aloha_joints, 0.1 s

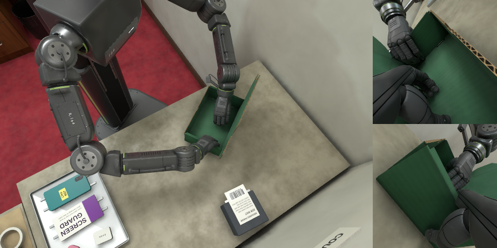R joints 48 41 -63 83 97 -45 -78, 553 -122 22, 34 15 -93, -2 99 15, 5, tips 11 29 103, 18 46 103, 4 48 103, -10 49 102, -23 51 92. L joints 58 30 -78 86 74 -46 -31, 528 26 16, 15 2 -99, -21 98 -1, 40, tips 13 -13 105, 18 -67 106, 3 -66 105, -11 -66 102, -23 -68 91. Torso joints 722. Base. Camera 597 -437 950, -17 36 -92, 88 48 3
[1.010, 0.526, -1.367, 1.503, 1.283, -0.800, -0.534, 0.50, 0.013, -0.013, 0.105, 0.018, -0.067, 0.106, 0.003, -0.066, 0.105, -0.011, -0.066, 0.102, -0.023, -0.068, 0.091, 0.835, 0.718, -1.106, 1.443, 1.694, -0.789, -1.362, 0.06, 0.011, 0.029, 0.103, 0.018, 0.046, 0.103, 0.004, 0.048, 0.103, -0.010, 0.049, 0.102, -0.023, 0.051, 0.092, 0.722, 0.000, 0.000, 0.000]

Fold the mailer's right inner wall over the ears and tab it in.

[1.005, 0.516, -1.373, 1.480, 1.291, -0.802, -0.551, 0.52, 0.014, -0.013, 0.105, 0.020, -0.070, 0.106, 0.003, -0.066, 0.105, -0.011, -0.065, 0.102, -0.023, -0.068, 0.091, 0.808, 0.692, -1.093, 1.388, 1.734, -0.787, -1.445, 0.00, 0.014, 0.043, 0.098, 0.018, 0.045, 0.102, 0.004, 0.048, 0.104, -0.010, 0.049, 0.101, -0.023, 0.051, 0.091, 0.720, 0.000, 0.000, 0.000]
